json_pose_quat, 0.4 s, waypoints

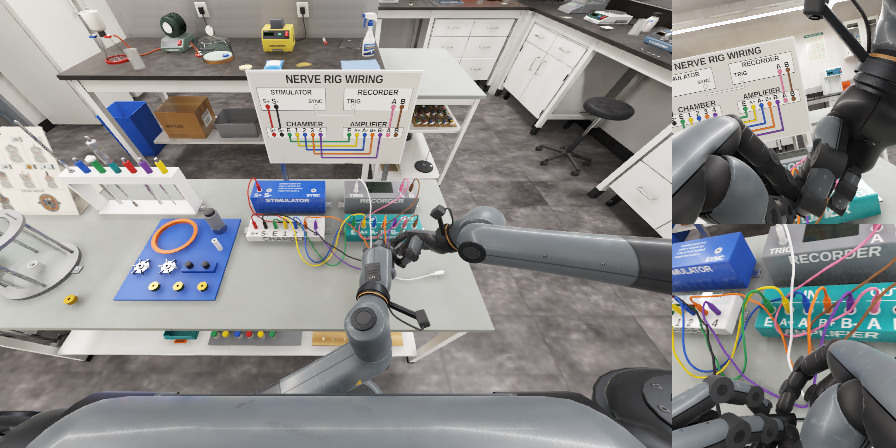R 423 -144 129, -40 70 -60, 84 1 -54, 0, tips 14 34 107, 25 57 109, 6 45 63, -14 43 57. L 415 -138 150, 52 -44 -73, -85 -17 -50, 0, tips 14 -41 121, 24 -50 124, 6 -62 124, -14 -42 56. Base. Head 0 52. Camera 125 0 661, 62 0 -79, 0 -100 0
{"right": {"position": [0.423, -0.144, 0.129], "rotation": [0.444, -0.699, -0.556, -0.071], "gripper": 0.000, "thumb": [0.014, 0.034, 0.107], "index": [0.025, 0.057, 0.109], "middle": [0.006, 0.045, 0.063], "ring": [-0.014, 0.043, 0.057]}, "left": {"position": [0.415, -0.138, 0.150], "rotation": [0.024, -0.670, 0.645, -0.365], "gripper": 0.000, "thumb": [0.014, -0.041, 0.121], "index": [0.024, -0.050, 0.124], "middle": [0.006, -0.062, 0.124], "ring": [-0.014, -0.042, 0.056]}, "base": [0.000, 0.000, 0.000], "head": [0.000, 0.907]}

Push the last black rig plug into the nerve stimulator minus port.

{"right": {"position": [0.423, -0.144, 0.130], "rotation": [0.444, -0.699, -0.556, -0.070], "gripper": 0.011, "thumb": [0.016, 0.026, 0.108], "index": [0.026, 0.065, 0.109], "middle": [0.006, 0.044, 0.067], "ring": [-0.014, 0.042, 0.060]}, "left": {"thumb": [0.019, -0.062, 0.112], "index": [0.023, -0.037, 0.118], "middle": [0.006, -0.047, 0.117], "ring": [-0.013, -0.042, 0.057]}}
